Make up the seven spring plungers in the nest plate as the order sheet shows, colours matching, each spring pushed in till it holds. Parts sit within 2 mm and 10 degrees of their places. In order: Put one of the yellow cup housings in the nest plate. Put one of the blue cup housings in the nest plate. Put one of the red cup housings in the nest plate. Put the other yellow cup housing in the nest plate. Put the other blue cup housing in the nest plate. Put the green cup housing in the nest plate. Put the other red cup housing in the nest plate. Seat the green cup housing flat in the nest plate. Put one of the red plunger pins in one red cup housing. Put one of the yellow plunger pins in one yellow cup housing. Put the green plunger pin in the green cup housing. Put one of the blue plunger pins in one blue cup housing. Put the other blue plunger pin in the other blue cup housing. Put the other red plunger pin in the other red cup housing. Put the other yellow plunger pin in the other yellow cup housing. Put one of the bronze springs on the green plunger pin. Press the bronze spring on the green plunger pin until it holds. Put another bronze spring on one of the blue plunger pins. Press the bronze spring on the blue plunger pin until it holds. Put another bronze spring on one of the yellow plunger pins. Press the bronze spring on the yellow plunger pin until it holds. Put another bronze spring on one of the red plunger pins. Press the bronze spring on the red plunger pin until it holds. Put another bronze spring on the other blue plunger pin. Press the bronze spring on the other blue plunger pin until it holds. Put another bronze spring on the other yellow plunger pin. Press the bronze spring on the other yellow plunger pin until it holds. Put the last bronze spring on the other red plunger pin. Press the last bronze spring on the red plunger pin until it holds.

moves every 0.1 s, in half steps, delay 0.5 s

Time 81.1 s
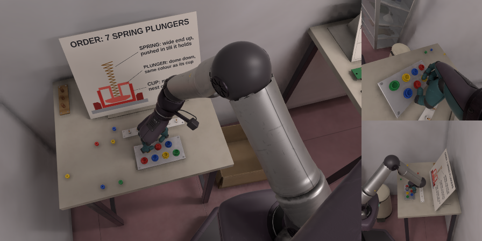C563 R471724344500600500423500436013t517526607i518566608m506543572r490540564l478540557e520600323

R381510517l501500500
R401520514
R432528508
R462528503e480542511
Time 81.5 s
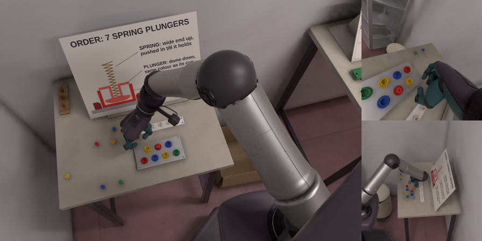C563 R456721346500600500423500436012t517527606i518566608m506543574r490540566l478539559e514604322

R484520502
hold
hold
R501500498
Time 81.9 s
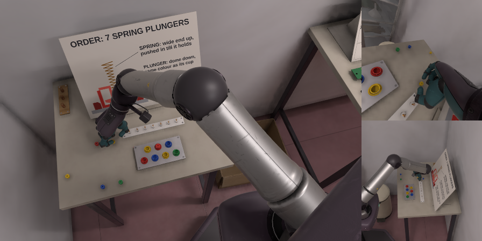C563 R437723349500600500423500436013t517527606i518567608m506544574r490540566l479539559e504614322

hold
hold
hold
hold
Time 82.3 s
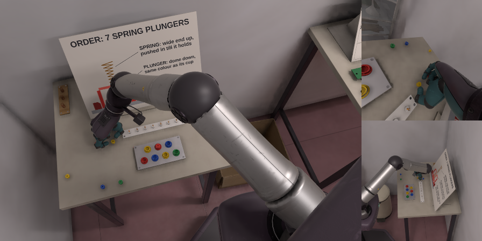C563 R433727350500600500423500436013t517527606i518567608m506544574r490540566l479539559e502619323

hold
R502506500500502500500t500505500i500495500
R502512500
R502512500i500495500
Ri501495500
Ri501495500
Rt501502500i501494500
Rt500503500i500494500
Rt500504500i500494500
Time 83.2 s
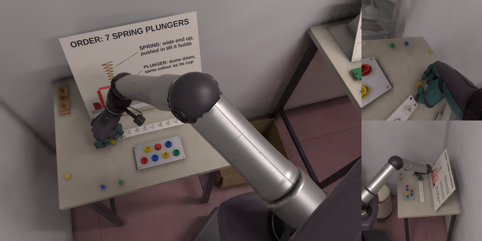C563 R433728350500600500423500436007t517531606i518563608m506544574r490540566l479539559e501620323

Rt500500499i500498498m500500499r500500499
Rm500500498r500500498l500500499
Rm500500497l500500498
R501498498r500500498
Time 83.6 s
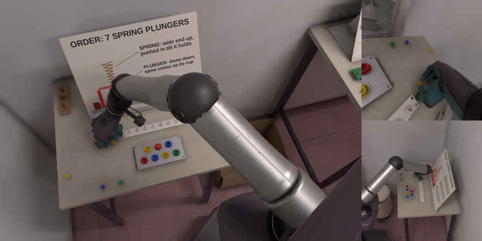C563 R433729350500600500423500437002t517533606i519557608m506544574r490540566l479539559e501620323

R503490497
R505478497
R513460495
R527448491
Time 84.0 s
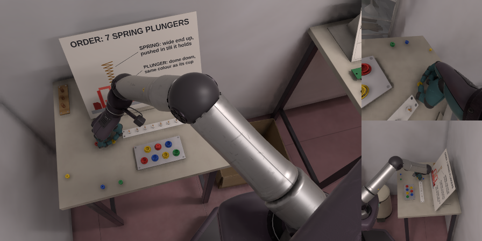C563 R433729350500600500423500437002t517533606i519555608m506544573r490540565l479539559e501620323

R556450484
R584460475
R608476469
R615486466e558436494
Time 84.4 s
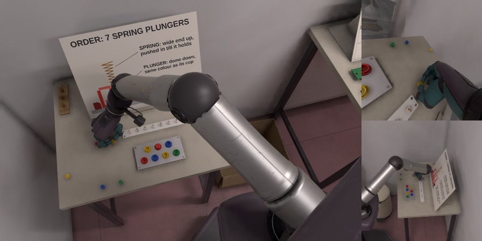C563 R434728350500600500423500437002t517533606i519555607m506544571r491540563l479539557e502620323

R607494467
R592498473
R569498479
R548498484
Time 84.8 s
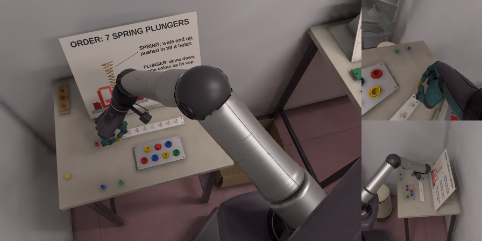C563 R441721348500600500423500437002t517533606i519555607m506544571r491540563l479539557e506611321

R527498491i500500501m500500499r499501499l500500499
hold
hold
Rt500502499i500499499
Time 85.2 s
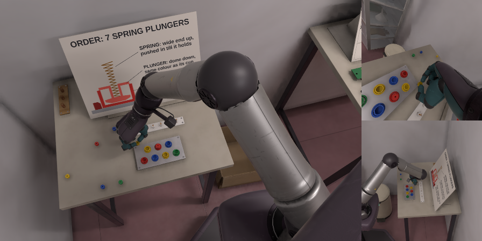C563 R458719343500600500423500437002t517533606i519555607m506544571r491540563l479539557e515601320

hold
Ri500498499
Rt500501500
hold
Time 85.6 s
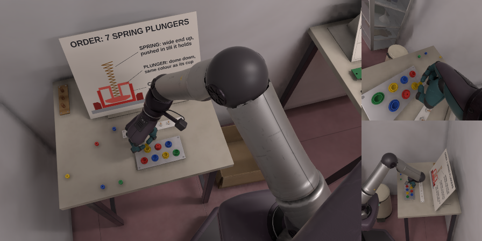C563 R463719341500600500423500437002t517533606i519556608m506544571r490541562l479539557e518599319

hold
hold
R501504498
R501510498
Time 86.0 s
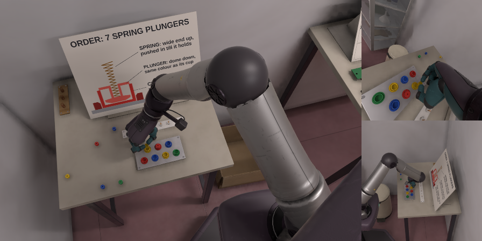C563 R464719341500600500423500437001t517534606i518556608m506544570r490541562l479539557e518599319

R501518498
R500522498
R500520498500498500500
R500516498500494500500
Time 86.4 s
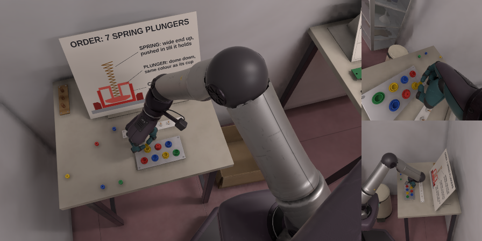C563 R464719341500600500423500437001t517534606i518556608m506544570r490541562l479539557e518599319

R501512498500492500500
R501510498500492502500
R501510498500492502500
R502508500500492500500
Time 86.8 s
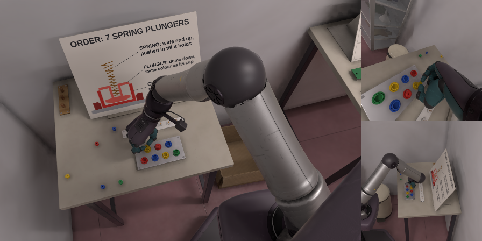C563 R463722341500600500423500437001t517534606i518556608m506544570r490541562l479539557e517600320

hold
hold
hold
hold
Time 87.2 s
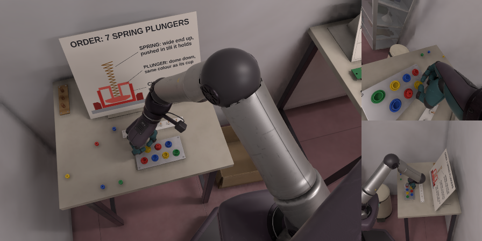C563 R463724341500600500425500434001t517534606i518556608m506544570r490541562l479539557e516602322

hold
Rt500501500i500499500
Rt500499500i500501500
Rt500496501i499504500
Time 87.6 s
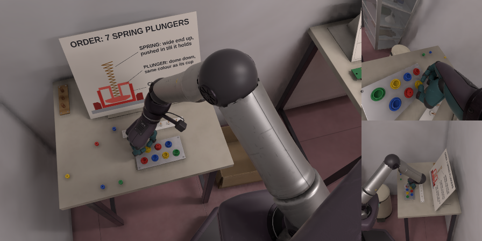C563 R463725341500600500427500431001t517534606i518556608m506544570r490541562l479539557e515604322

Rt500494501i499507500
Rt500493501i499512500m500500502r500500502l500500502
Rt500497499i499507499
Rm500500502r500500502
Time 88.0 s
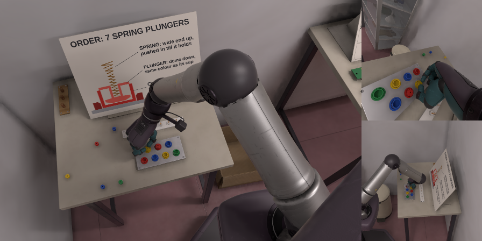C563 R463725341500600500427500431001t517534607i519556608m506544570r490541562l479539557e515604322

Rt500501499m500500502r500500502l501500501
R504498499i500499500l501500501
R504494499r500499501
R501488496
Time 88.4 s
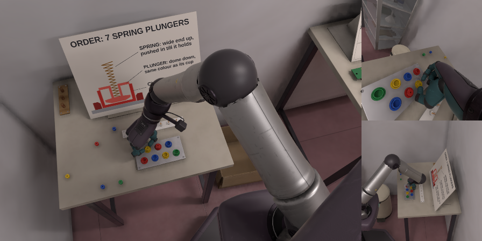C563 R463725341500600500427500431010t517528608i518563608m506544571r490541563l478539557e515604322

R495480489502502501500
R481476472502508501500
R468476452500516500500
R450484430500522500500
R438490414500524500500
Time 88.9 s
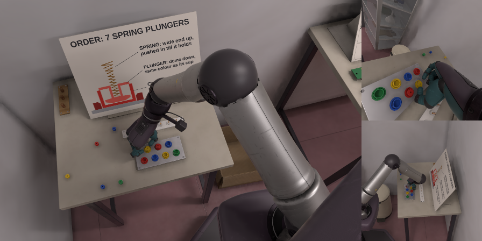C563 R463725341500600500427500431012t517527606i517566607m506544574r490540566l479539559e515604322

R431496404500524500500
R431500402500524500500
R439512412500524500500e479500472
R452524429500524502500e481508488
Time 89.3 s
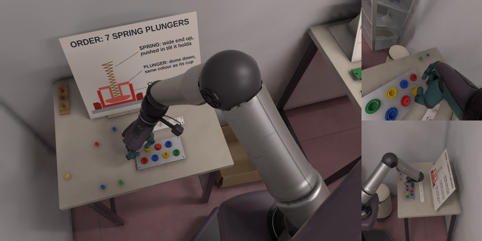C563 R460722337500600500424500435012t517527606i517566607m506544574r490540566l479539559e515601319

R470530454500524502500e486512503
R486528475500522502500
R495518489500516500500
hold
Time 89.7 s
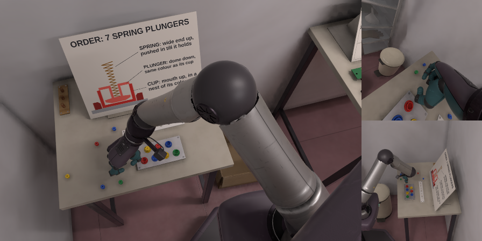C563 R449722322500600500416500446012t517527606i517566607m506544574r490540566l479539559e512598312

hold
hold
hold
hold
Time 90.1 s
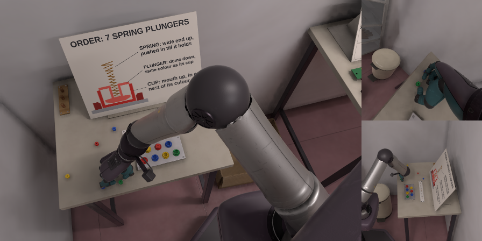C563 R443726315500600500410500457012t517527606i517566607m506544574r490540566l479539559e509599311

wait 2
R501506498t500505500i500495500
R501512498
R501512498i500495500
Rt500502500i501495500
Ri501495500
Rt500502500i501495500
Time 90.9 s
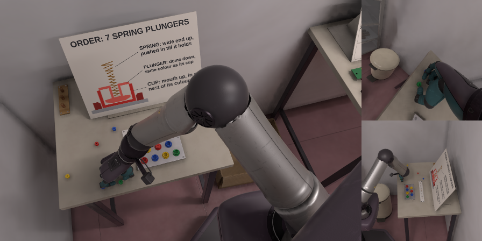C563 R443727315500600500408500460012t517528606i517566608m506544574r490540566l479539559e509600311

Rt500503500i500495500
Rt500499500i500499500
Rt500500499i500499499m500500499r500500499l500500499
Rm500500498r500501498l500500498
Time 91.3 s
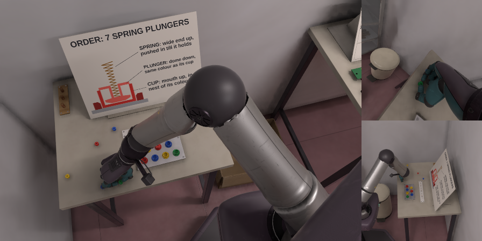C563 R443729315500600500408500460003t517533606i518559608m506544574r490540566l479539559e509601312

Rt500502499i500498499m500500497
Rr500501498
R504490499l500500499
R504480499
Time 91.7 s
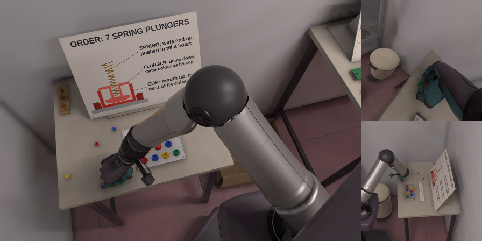C563 R443729315500600500408500460002t517533607i519556608m506544574r490540566l479539559e509601312

R511464503500496502500r500500499
R523452509500494500500
R546452522500490500500
R570458534500490500500
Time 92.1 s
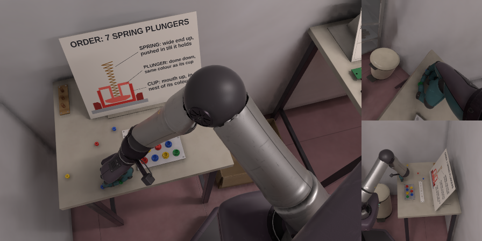C563 R443729315500600500408500460001t517534606i519556608m507544571r490541563l479539557e509601312

R594474547500490500500
R608486556500490500500
R618494560500490500500
R620498561500488500500
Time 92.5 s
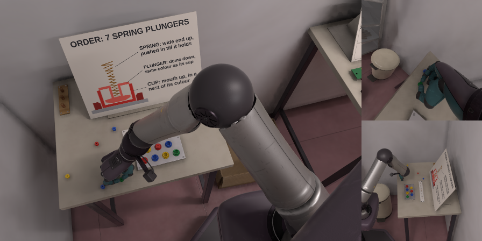C563 R445723316500600500409500458001t517534606i519556608m507544571r490541563l478539557e511598310

R615500558500488500500
R608500554500490498500
R593498545500490498500
R579498538500490498500
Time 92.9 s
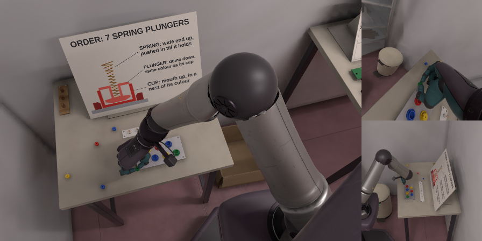C563 R460719323500600500412500453001t517534606i519556608m507544571r490541562l478539557e518593311

R559498529500488500500
R542500519500490500500
R525500510500492500500
hold
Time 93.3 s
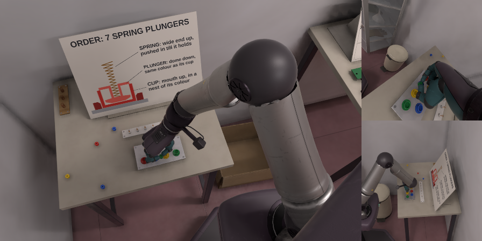C563 R478719333499600500415500447001t517534606i519556608m507544571r490541562l478539557e525591315

hold
R502498500
hold
hold
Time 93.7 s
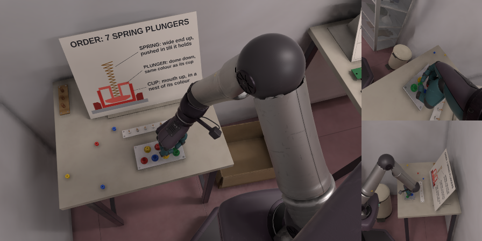C563 R487719337499600500418500443001t517534606i519556608m507544571r490541562l478539557e529591318

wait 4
R502504500e504504507
R502510500
R502518500
R500524498
R500522498500498500500
R501516498500496500500
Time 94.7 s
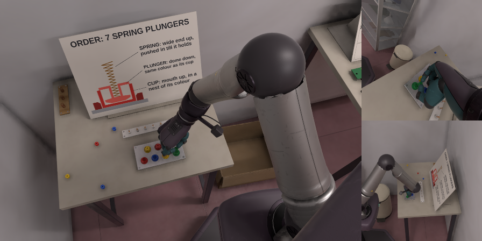C563 R488719338500600500419500442001t517534606i519556608m507544571r490541562l478539557e529591318

R501510498500494500500
R501508498500492500500
R501508498500490500500
R501508498
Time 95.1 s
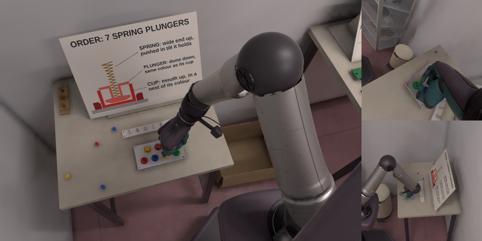C563 R488722338500600500419500441001t517534606i519556608m507544571r490541562l478539557e529593321

R501506498500494500500
hold
hold
hold
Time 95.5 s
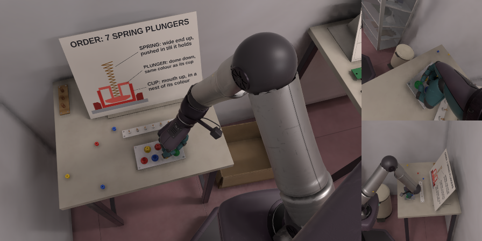C563 R488724338500600500421500439001t517534606i519556608m507544571r490541562l478539557e528595322

hold
R504498499i500499499
Rt500501500i500499500
R504498501t500498500i500502500
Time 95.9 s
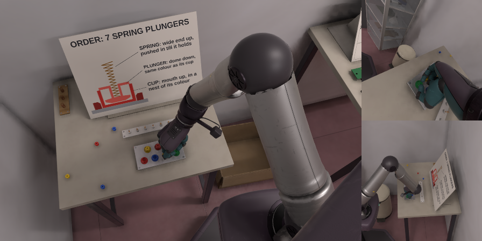C563 R487725338500600500423500436001t517534606i519556608m507544571r490541562l478539557e527596323

R502496501t500495501i499504500
R499488502t500492500i499510500m500500501r500500501l500500501
R491480504500504502500t500496500m500500502r500500502l500500502
R470476513500510502500
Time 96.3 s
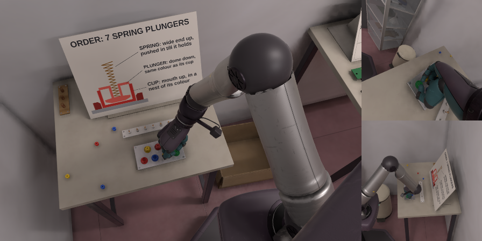C563 R487725338500600500423500436001t517534606i519556608m507544571r490541562l478539557e527596323

R446476524500518500500m500500502r500500502
R416482537500522500500l501500501
R396490546502524500500r500499501
R385496551502526500500m500500501
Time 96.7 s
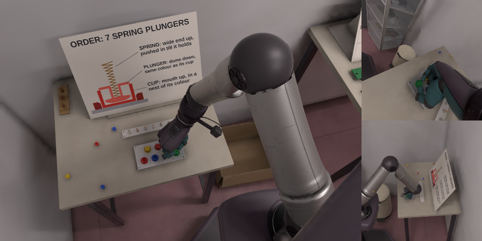C563 R488725338500600500423500436008t517529607i518561608m507544571r490541563l478539557e527596323

R379498552500526500500
R377498553500526502500
R375496553500526502500
R375498553500526502500e448552505
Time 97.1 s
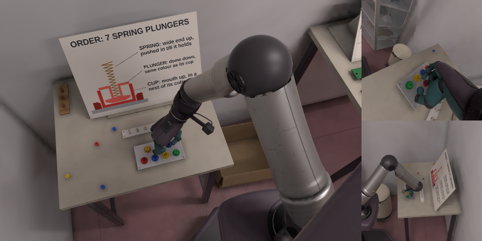C563 R480722342500600500418500442012t517528606i518566608m507544573r490541565l478539559e525595321

R379500552502526501500e448556505
R394510547502528501500
R413520538502528501500
R442528525500528502500
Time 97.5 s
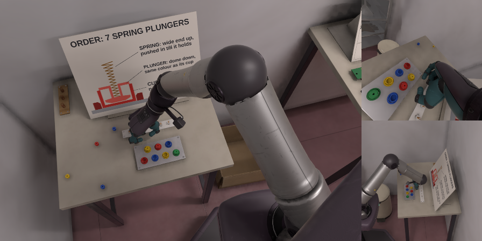C563 R461721350501600500411500454012t517528606i518566608m507544574r490540566l479539559e517601321

R466530514500524502500
R487520505500518502500
R496510501
hold
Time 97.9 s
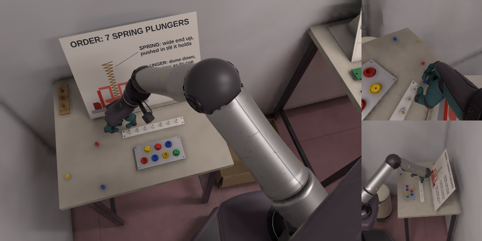C563 R441722359501600500405500468012t517528606i518566608m507544574r490540566l479539559e508610322

hold
hold
hold
hold
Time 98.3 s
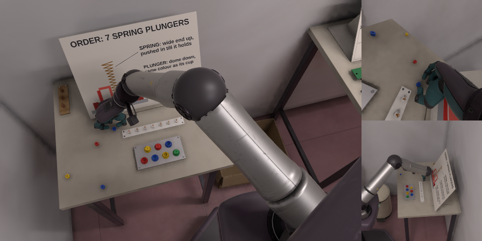C563 R434726363500600500402500481012t517528606i518566608m507544574r490540566l479539559e504615322

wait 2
R502498500502486500500
R502498500502472500500
R502498500500460500500
R501498498500454500500
R503498497500454500500
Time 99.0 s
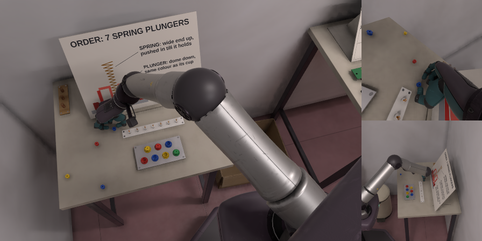C563 R433727363500600500401500483012t517528606i518566608m507544574r490540566l479539559e504616322

R503498495500454500500
R503498497500454500500
R501498496500452500500
R501498498500452500500
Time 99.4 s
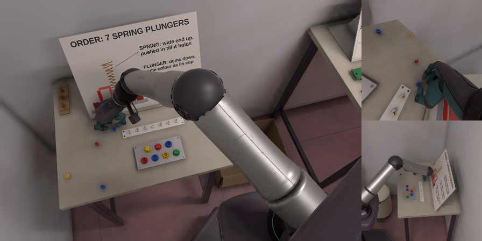C563 R433727363500600500405500468012t517528606i518566608m507544574r490540566l479539559e503618323

R501498496500454500500
R503500495500454500500
R503498495500454500500
R503498495500454500500
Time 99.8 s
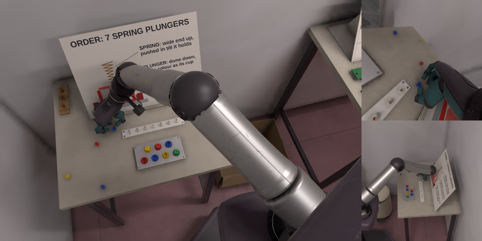C563 R433727362500600500417500445012t517528606i518566608m507544574r490540566l479539559e502623326

R501498498500454500500
R501498498500454500500
R501498498500456498500
R503498497500468498500
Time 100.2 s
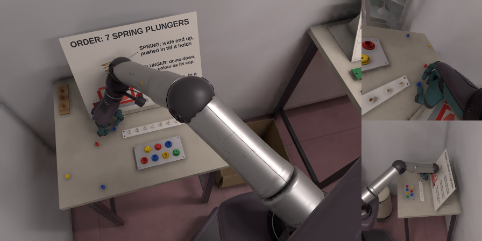C563 R433727362500600500434500425012t517528606i518566608m507544574r490540566l479539559e500630328

hold
R503498497500492500500
hold
hold
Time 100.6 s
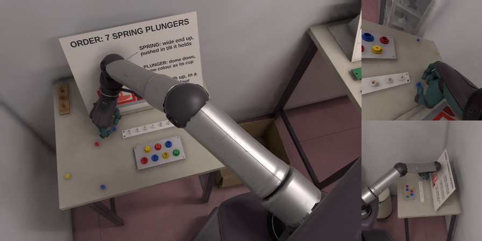C563 R433727362500600500455500411012t517528606i518566608m507544574r490540566l479539559e498638330

hold
hold
hold
hold
